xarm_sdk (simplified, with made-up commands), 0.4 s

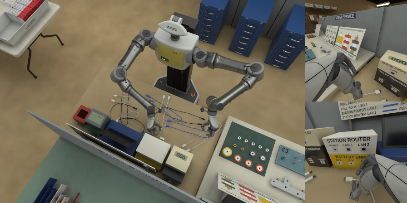R 642 145 43, 7 64 -77, 99 -11 0, 13, tips 16 29 122, 18 72 123, 7 46 80, -11 43 71. L 550 465 223, 46 -27 -85, -50 -87 1, 15, tips 16 -29 122, 18 -73 124, 7 -47 80, -11 -44 71. Base. Camera 1136 442 1838, -36 -23 -90, -45 89 -5
right.set_servo_cartesian([641.6, 145.1, 42.5, -179.8, -39.8, 83.8])
right.set_gripper_position(110)
right.move_thumb(16.2, 29.5, 121.8)
right.move_index(17.7, 71.8, 123.1)
right.move_middle(7.0, 46.5, 79.9)
right.move_ring(-10.7, 43.3, 71.0)
left.set_servo_cartesian([549.7, 465.2, 223.1, 179.6, -31.9, -29.5])
left.set_gripper_position(124)
left.move_thumb(16.1, -28.7, 122.3)
left.move_index(17.6, -73.0, 123.8)
left.move_middle(6.6, -47.0, 80.1)
left.move_ring(-10.7, -43.6, 71.3)
base.move(0.0, 0.0, 0.0)

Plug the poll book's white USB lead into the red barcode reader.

right.set_servo_cartesian([640.1, 153.9, 35.8, -179.7, -40.1, 84.2])
right.set_gripper_position(113)
right.move_index(17.3, 71.5, 123.0)
right.move_middle(7.0, 46.6, 80.0)
right.move_ring(-10.7, 43.4, 70.3)
left.set_servo_cartesian([549.7, 464.9, 223.3, 179.6, -31.9, -29.5])
left.set_gripper_position(122)
left.move_thumb(15.8, -28.0, 121.9)
left.move_index(17.5, -73.0, 123.9)
left.move_middle(6.5, -47.0, 80.2)
left.move_ring(-10.8, -44.2, 71.2)
